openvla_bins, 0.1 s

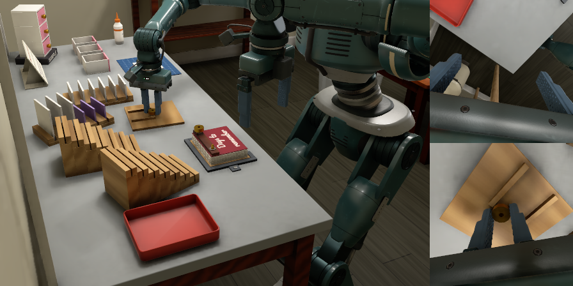R -181 -98 1422, 0 86 52, -95 -16 25, 25. L 97 -64 949, 0 87 50, 67 -37 64, 110. Base. Camera 1464, 0 -86 -51

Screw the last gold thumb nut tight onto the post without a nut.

132 123 118 128 119 123 32 128 128 128 128 128 128 255 128 128 128
